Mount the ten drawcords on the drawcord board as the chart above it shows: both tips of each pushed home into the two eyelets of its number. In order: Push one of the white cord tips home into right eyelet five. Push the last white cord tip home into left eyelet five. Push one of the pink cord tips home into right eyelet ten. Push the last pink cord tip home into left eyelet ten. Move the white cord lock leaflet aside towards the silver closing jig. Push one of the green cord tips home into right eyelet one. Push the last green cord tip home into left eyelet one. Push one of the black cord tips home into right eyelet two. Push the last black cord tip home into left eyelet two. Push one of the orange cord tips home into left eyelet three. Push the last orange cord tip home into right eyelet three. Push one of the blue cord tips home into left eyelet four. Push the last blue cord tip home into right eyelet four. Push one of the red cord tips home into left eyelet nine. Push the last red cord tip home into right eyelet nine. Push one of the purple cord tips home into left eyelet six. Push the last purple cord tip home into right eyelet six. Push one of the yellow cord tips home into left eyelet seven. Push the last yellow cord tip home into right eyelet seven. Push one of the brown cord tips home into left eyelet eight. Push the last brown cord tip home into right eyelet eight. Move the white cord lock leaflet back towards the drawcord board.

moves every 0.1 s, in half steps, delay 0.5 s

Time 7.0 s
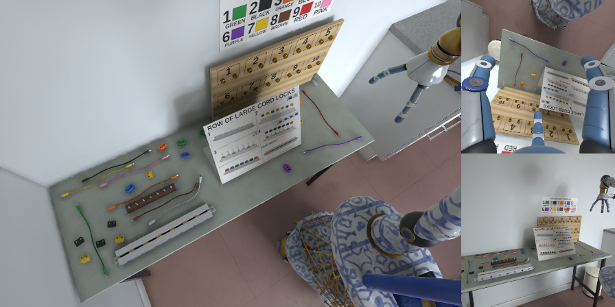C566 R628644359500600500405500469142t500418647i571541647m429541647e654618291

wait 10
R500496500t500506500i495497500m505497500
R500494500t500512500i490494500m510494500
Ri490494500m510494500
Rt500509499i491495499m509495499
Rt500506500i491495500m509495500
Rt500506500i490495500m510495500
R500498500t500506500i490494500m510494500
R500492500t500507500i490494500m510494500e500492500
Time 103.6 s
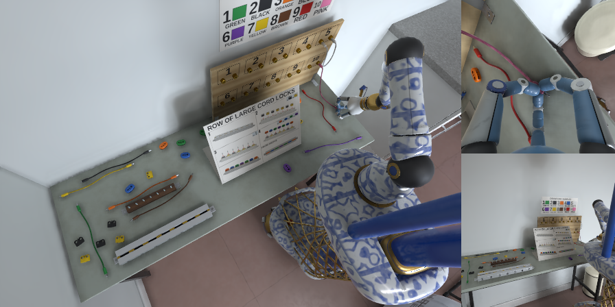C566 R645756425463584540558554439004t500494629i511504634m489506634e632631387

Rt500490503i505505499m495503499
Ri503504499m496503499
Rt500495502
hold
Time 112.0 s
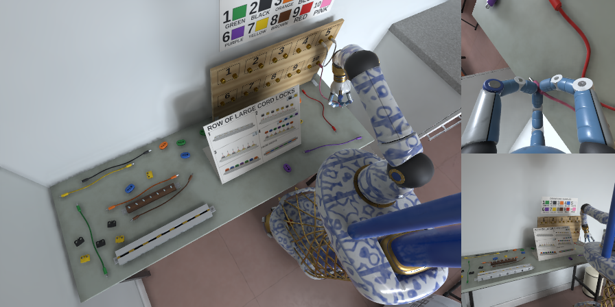C566 R644748426530591473433541562008t500490630i512505632m489505632e606639383

R495494505508514503500m509498494
R489486508519532505500i490498494e499480492
R484480514530552510500e500466486
R475472520537572515500t500500501
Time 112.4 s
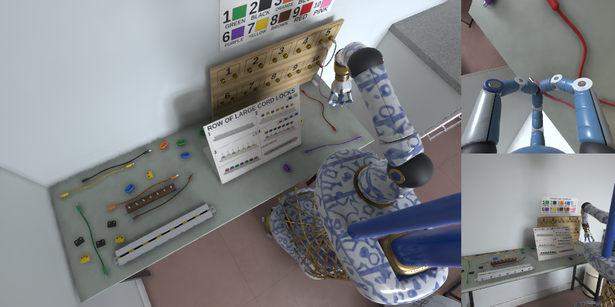C566 R644748426530592473433540562007t500490630i512504632m489505632e606638383

R471466522539586520500
R469464525536594527500
R471466522529596530500
R474472518521596531500
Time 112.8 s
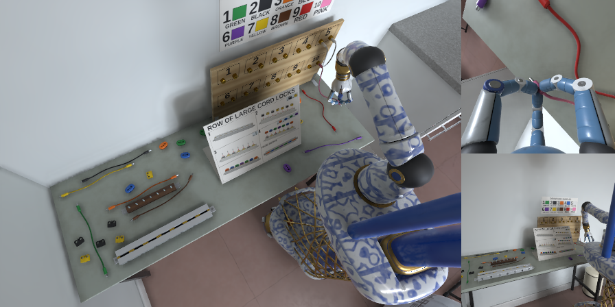C566 R642746428523595478443531576007t500490630i512505632m489505632e606634381

R476476514513596530500e516470487
R479480509507596531500e510478488
R483484507501594532500m509499494e511482490
R484484504497592533500i490499493m510499494e513484492
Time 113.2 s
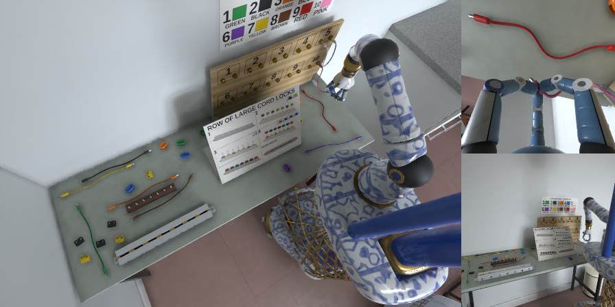C566 R635739433500600498500502600007t500490630i512505632m489505632e611623378

R484484504493592535500e513486494
R482486505489590538500
R484486504486588541500t500499501
R484486504482588543500
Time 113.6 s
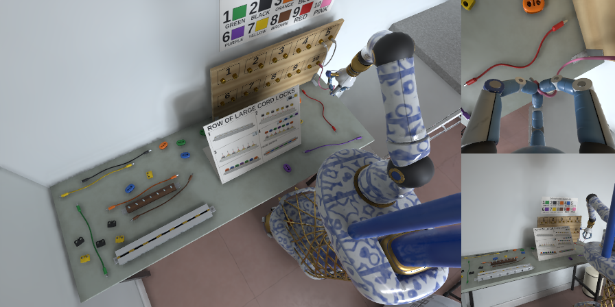C566 R630735437482598513565502576007t500490630i512505632m489505632e613618375

R482486503480586545500
R482486503479582548500
R484486504475580550500e516494502
R483484507473576550500t500499501
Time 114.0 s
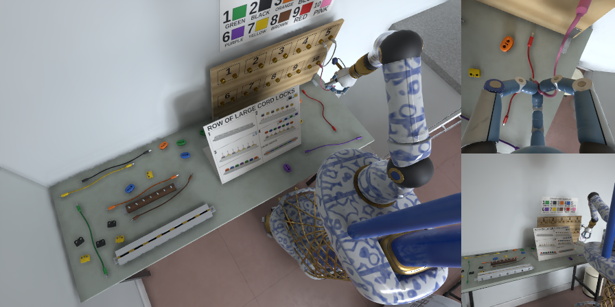C566 R626732438470592524595526518007t500490630i512505632m489505632e616615374

R481486509473570548500
R476488514478558546500
R467490523487540538500
R460492530496524529500t500500501m510499493
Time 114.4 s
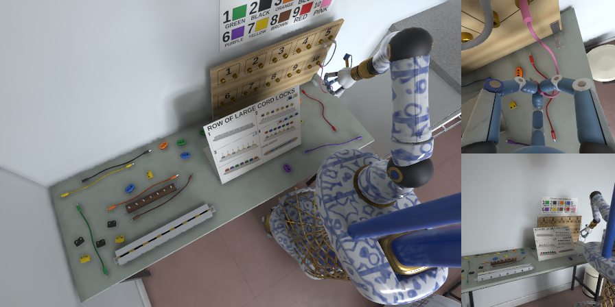C566 R622728439458584533573553457007t500490630i512505632m489505632e620613374

R457492537503510520500i489499493
R463492536506502511500t500504498i491497495m508496495
R472494528505500505500
R481494521505500503500
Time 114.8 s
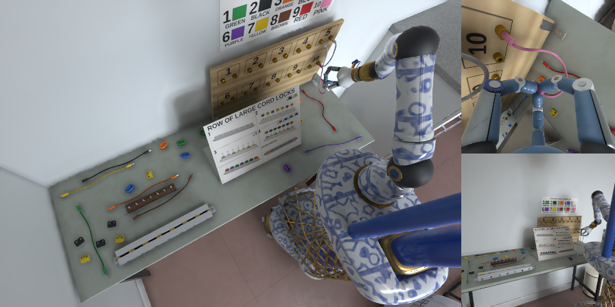C566 R617726442448575542523559423008t500489631i512505632m489505632e624613375

R490494514i491496494m509496494
hold
hold
hold
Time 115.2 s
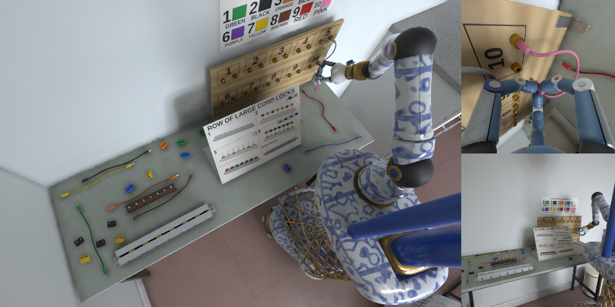C566 R609724449443568546510562422008t500490631i511505632m489505632e623616377

hold
hold
hold
R499498504498500498500
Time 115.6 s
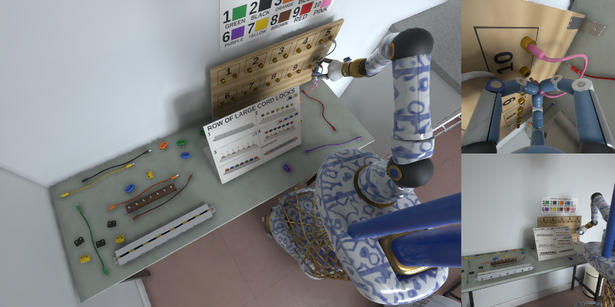C566 R607723451442566547510563423006t500492629i511505633m489505632e623616377

R499498506
R497498508498498498500
R497500510498498498500
R496500511t500502500
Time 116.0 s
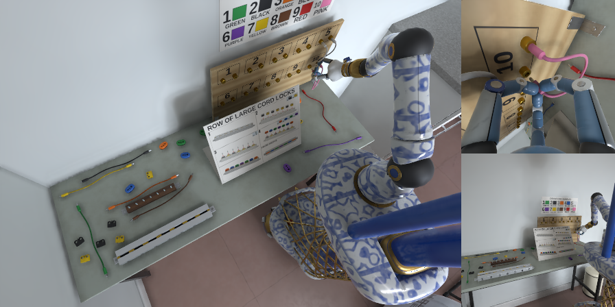C566 R607723451442566547510563423006t500492629i511504633m489505632e623616377

R495500509
R495500509
R494500511i490497494
R494498511
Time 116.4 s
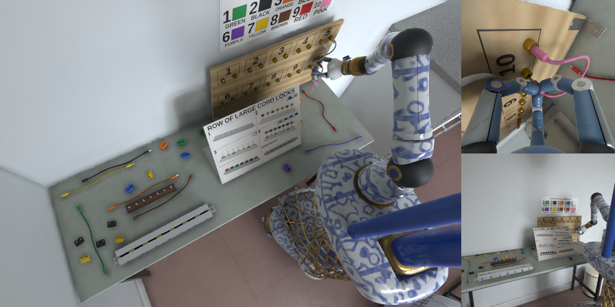C566 R606723453442568545511561422006t500492629i511504633m489504632e623617377

R495498509
Rm510495494
hold
hold
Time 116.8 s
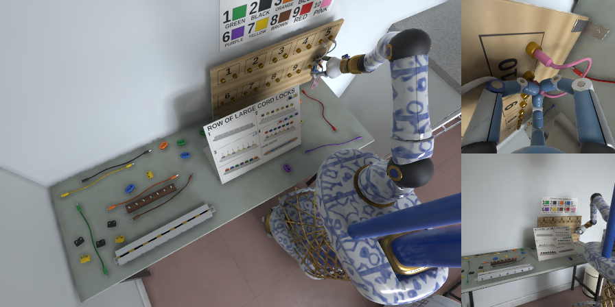C566 R605723455443568545511561422005t500493629i512505633m489505632e622618378

R498498502m509495494
R498498500t500496502i495498496m505498496
R498500500t500491503i501502498m498502498
R498500500502500502500t500488504i505504500m495504500
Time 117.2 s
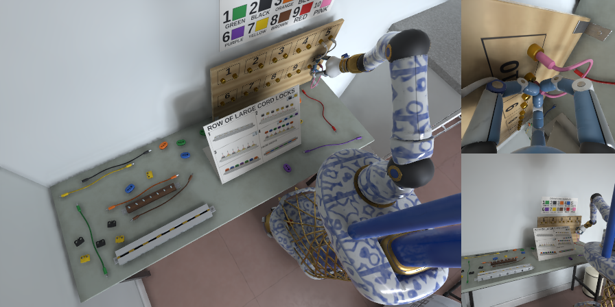C566 R605723455443568545511561422005t500493629i511505633m489506633e622618378

R500502498509504505500i505505500m494505500e496504501
R499504496518508510500i505504501m495504501
R499506494529512516500i502502500m498501500
R501506494535514521500
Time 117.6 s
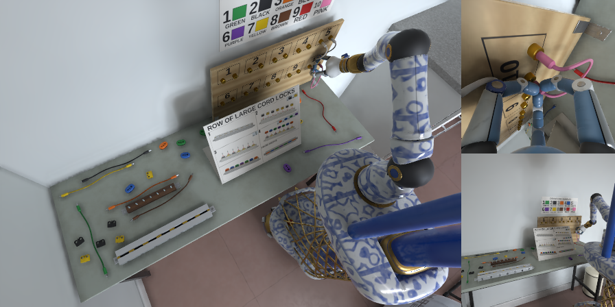C566 R605723455443568545511561422007t500490630i512505632m489505632e622618378

R501508496533514519500
R502506498526512514500t500504500i498499500m502499500
R502504498515506508500t500506500i496497500m504498500
hold
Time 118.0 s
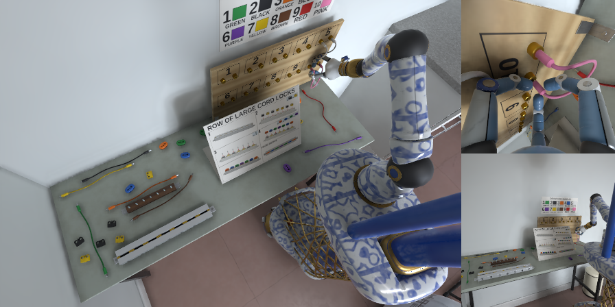C566 R604724455441558556503571429023t500481633i517510633m483510632e623619379

Rt500505500i496497500m504498500
Rt500499500i496498500m504497500
Ri496498500m504497500
Ri496498500m499500500
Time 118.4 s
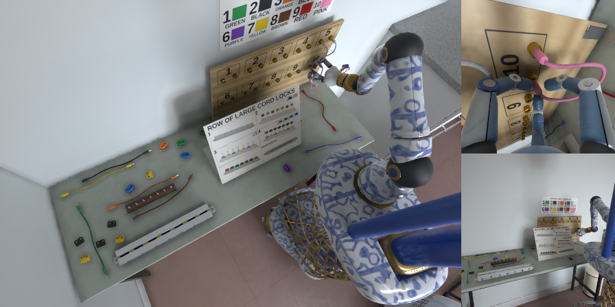C566 R605724455441541569491582444018t500484633i515509633m485509632e624624382

Rt500504498i496498497m504498497
Rt500510494i489494491m511494491
Rt500515490i484491485m518490485
Rt500515490i483491485m519489484
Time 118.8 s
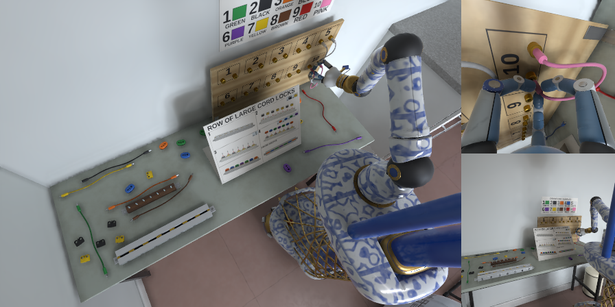C566 R605724454441540570490582444011t500486633i511506633m488507633e624625382

Rm518490485
Ri483492486
hold
Rm518490485
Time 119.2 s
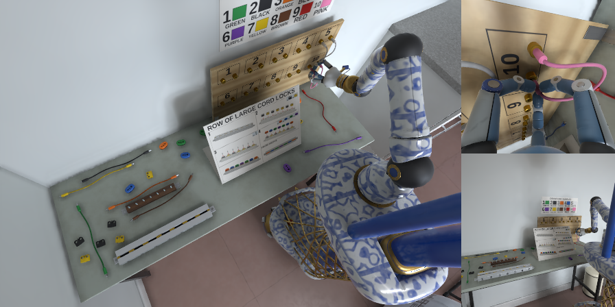C566 R605724455440540570490582444008t500487632i509504631m489506632e624625382

hold
hold
R496504501
R494504503
R491504507500500500500
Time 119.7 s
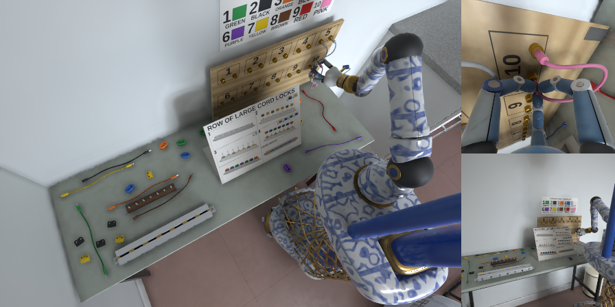C566 R605724455441540570490583444007t500488632i509504631m489505631e624624382

R488504512
R486504514
R484504516
R482504517
R484504514
hold
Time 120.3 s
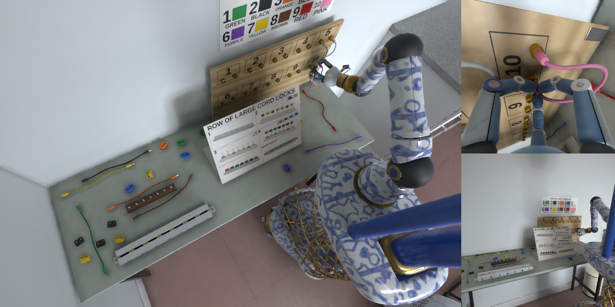C566 R605724455441539570489583445007t500488632i510504631m489506631e624625383

hold
Rt500511493i485492489m515491489
R487504510t500501498i496498496m505497496
R489504506t500489503i508505501m493504501
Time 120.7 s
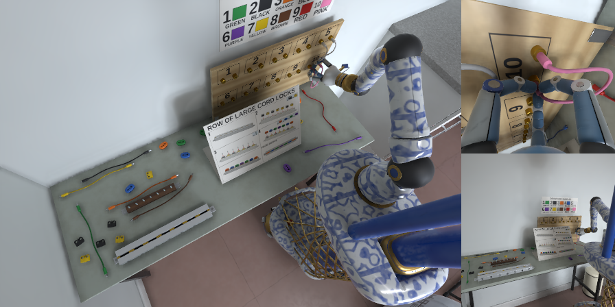C566 R604724457441539570489583445007t500489631i510505631m489506631e624625383

R492504503t500486502i513508502m489506502
R498504498t500484503i514509503m487508503
R505500491t500491502i509506502m492505502e494500499
R506500489t500497501i503502501
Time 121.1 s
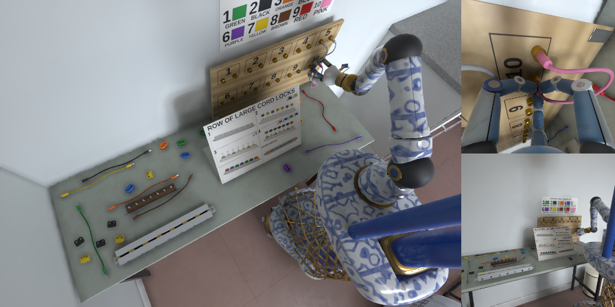C566 R604724457441539570489583445007t500489631i510505631m489506631e624625383

R508500485t500501500
R515500476
R519498467
R519488461
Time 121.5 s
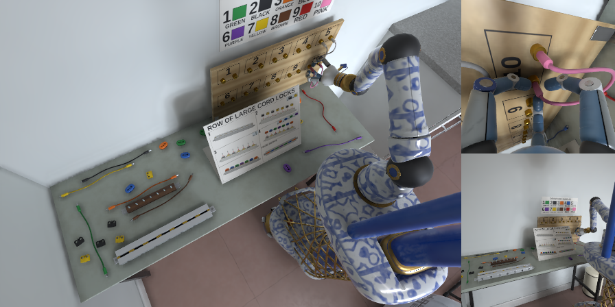C566 R603724457441540570490583445034t500474633i521512632m479512632e623625383

R516478457
R514462456
R510452456
R505458465
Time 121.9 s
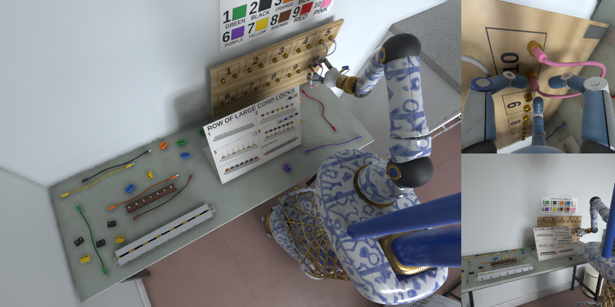C566 R606724452441540570490583445036t500474633i523513633m477513633e624624382

R502470475
R501486490
hold
R500500500
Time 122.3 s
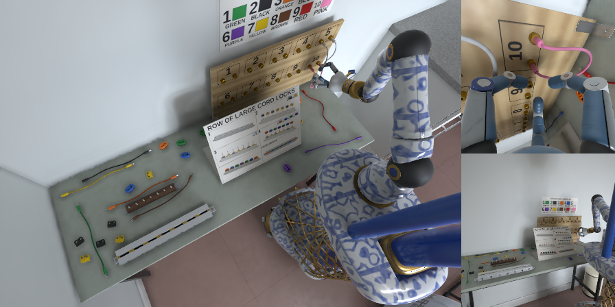C566 R609718443441540570490583445036t500474633i523513633m477513633e626616377

hold
R500496500t500499500
R500488500495500497500
R500474500491500493500
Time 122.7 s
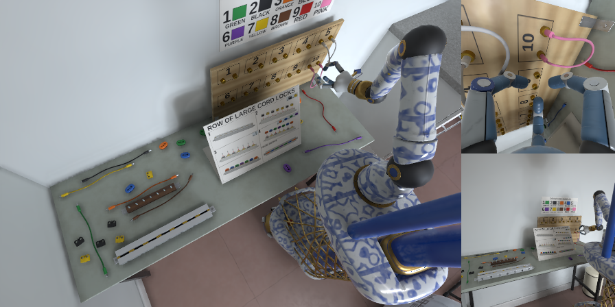C566 R610713439441540570490583445036t500474633i523513633m477513633e627612374

R498448500484500488500
R496426499477498481500e495420410
R489414494476494471500
R480414489478486461500
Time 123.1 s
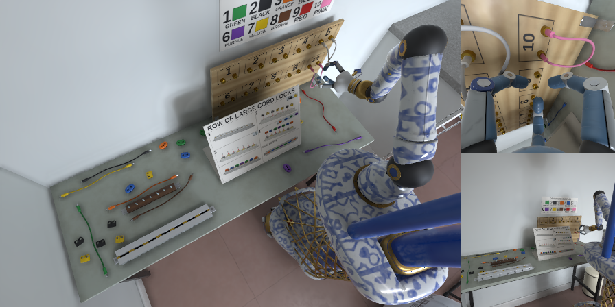C566 R610712439441541569491582444037t500474633i523513633m477513633e627611373

R467430479490472449500
R451454469502458443500
R431474460509442440500
R422488453513432437500
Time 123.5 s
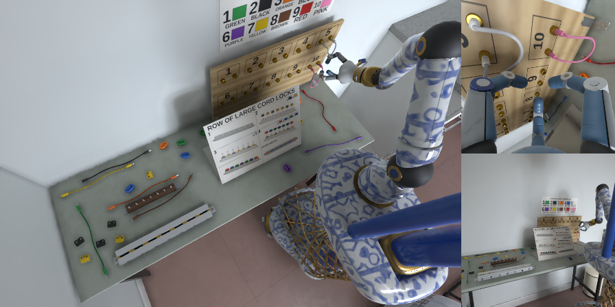C566 R609699438446557561502574433037t500473633i523513633m477513633e626596356

R420492449513424439500
R419494447510420444500
R422494449507418448500
R422494449505418451500
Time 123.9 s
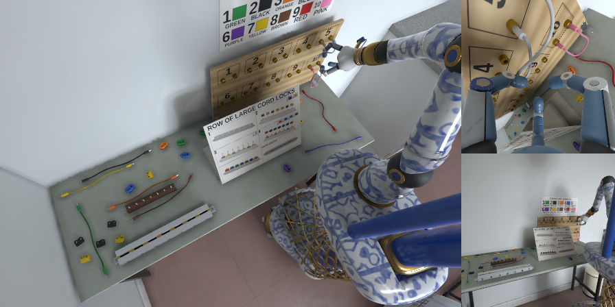C566 R599689432457577547548564440037t500473633i523513633m477513633e625587340

R422494449503416453500
R420494449500412458500
R420494451496410462500
R420494451493410467500e451520511
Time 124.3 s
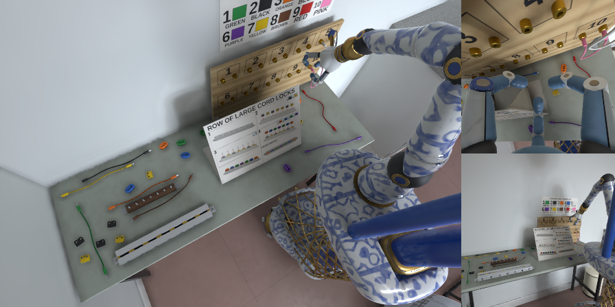C566 R582687420468589533592538487037t500473633i523513633m477513633e619587334

R420494449490410471500e448526516
R420494449486408474500
R420494449483408478500
R420496449479408483500
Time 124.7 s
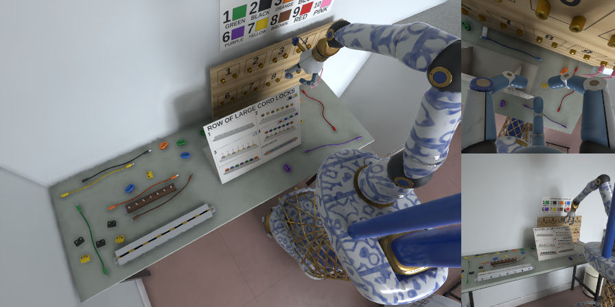C566 R566686409481597517587508548037t500473633i523513633m477513633e611589333

R420496451478408487500
R422496453475410492500
R429496456473418496500
R440496460476432500500
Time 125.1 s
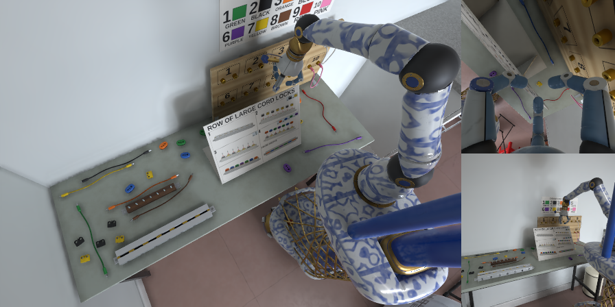C566 R549685398495600500539501592037t500473633i523513633m477513633e600595337

R457498472482452501500
R473500484488470500500
R487500494494486501500
hold
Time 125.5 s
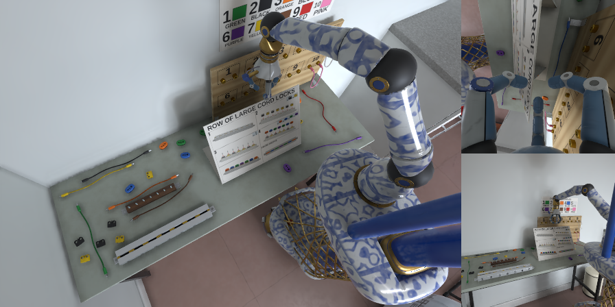C566 R533684387508598484476517595037t500473633i523513633m477513633e589606345

R502500500
hold
hold
hold
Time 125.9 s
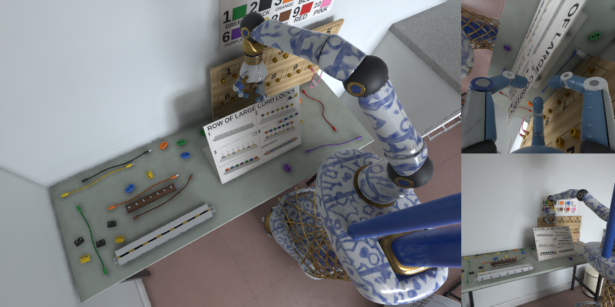C566 R527684383513597478452526584037t500473633i523513633m477513633e583614348

hold
hold
hold
hold
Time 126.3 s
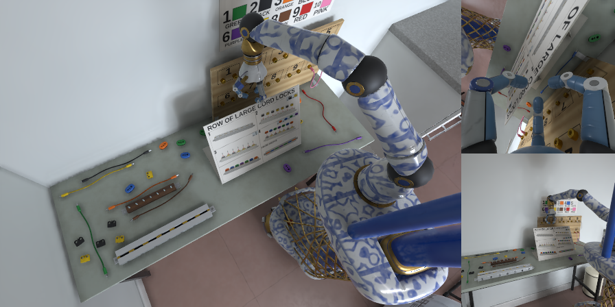C566 R527684383513597478452526584037t500473633i523513633m477513633e584613348

R501508496
R501516492
R500530486
R502542484
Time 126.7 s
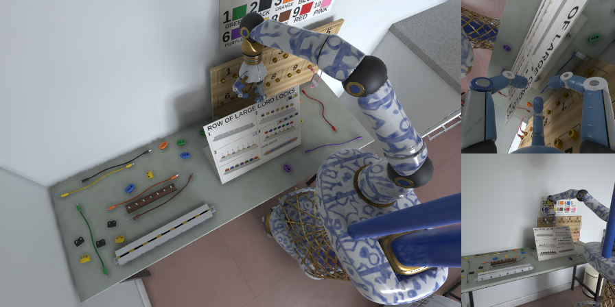C566 R527684383513597478452526584037t500473633i523513633m477513633e584613348

R504546485
R506542487
R505532491
R503522493
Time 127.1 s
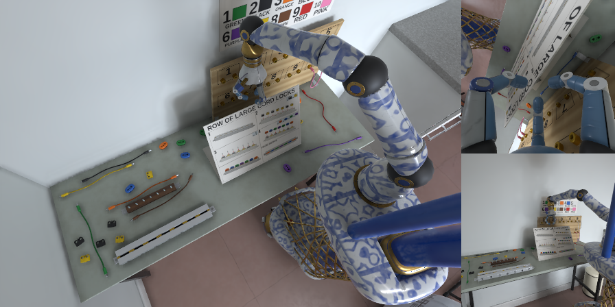C566 R527687381513597478452526584037t500473633i523513633m477513633e584613347

hold
R500502498498500500500
hold
Rt500506500i495497500m504497500
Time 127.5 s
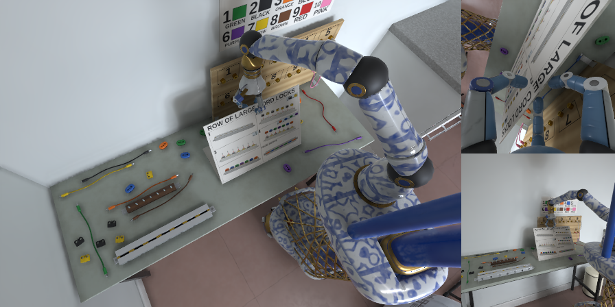C566 R528696378513597478453526584037t500473633i523513633m477513633e583613346

hold
Rm505497500
Rt500503500i495497500m505497500
Rt500503500i495497500m505497500
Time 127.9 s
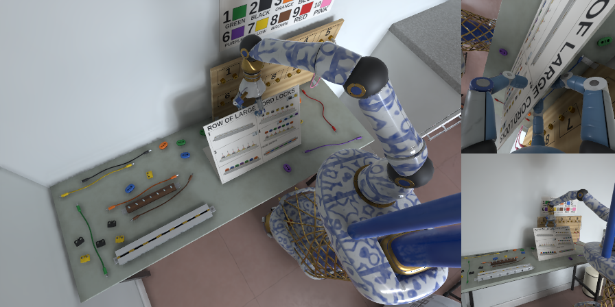C566 R528697378513596477453526584037t500473633i523513633m477513633e583613347

Rt500503500m505497500
Rt500504500i495497500m505497500
Rt500504500i495497500m505497500
Rt500505500i495497500m505497500
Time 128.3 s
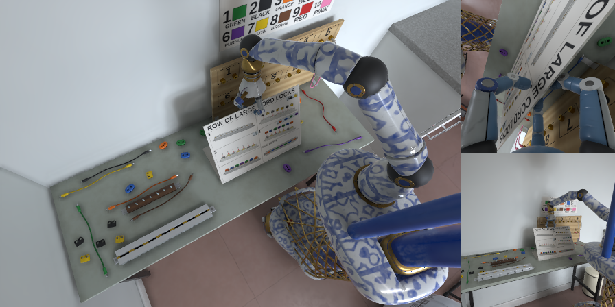C566 R528697378513596477453526584025t500479633i518510633m482510633e583613347

Rt500505499i495497499m505497499
Rt500505499i495497499m505497499
Rt500505499i495497499m505497499
Rt500499500i495497500m505497500
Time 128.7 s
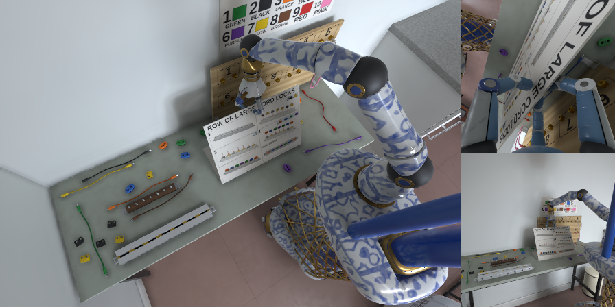C566 R528697378513596477453526584014t500483633i512507633m488507633e583613347

Rt500502498i497498497m503498497
Rt500505496i493495493m507495493
Rt500510493i489493488m511493488
Rt500510493i487492488m513493488
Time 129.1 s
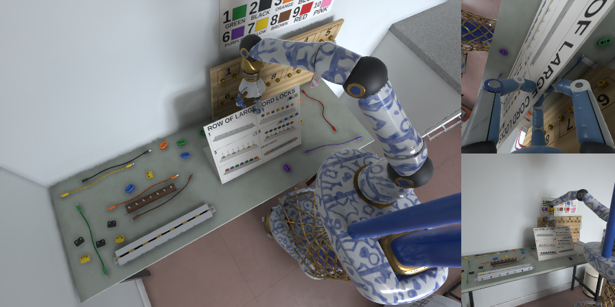C566 R528697378513596477453526584004t500488633i507505634m492505634e583613347

Rt500511493
R502498500m512492489
R503496495
R506492489
R512488482
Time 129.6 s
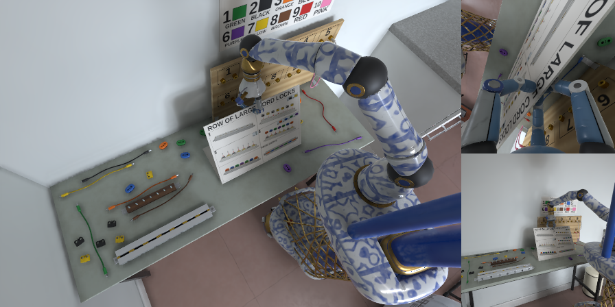C566 R528698378513596477453527584002t500488632i506504632m494504632e583613347

R515484476
R514482474502500500500
R514482474
R516482471
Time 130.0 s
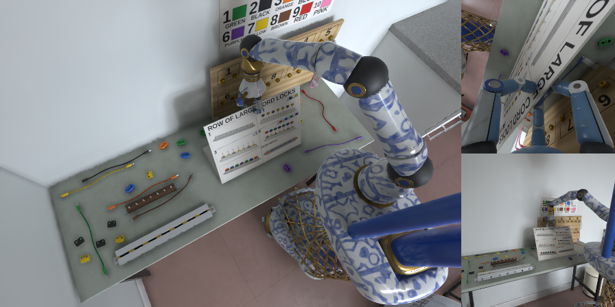C566 R529697377513596477453527584001t500489632i506505632m494505632e584612346

R518480471
R520478469
R516470471
R513462478
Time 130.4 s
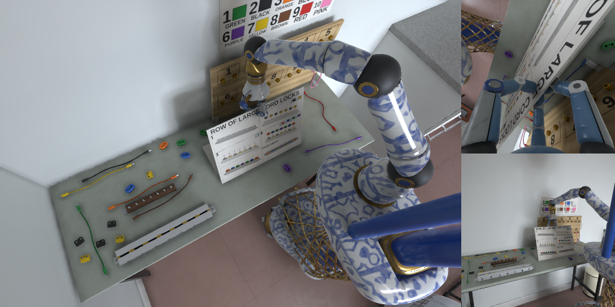C566 R532694371513597477453526584001t500489632i506504632m494504632e587606342

R508454487
R505446493
R502450498
R500462500
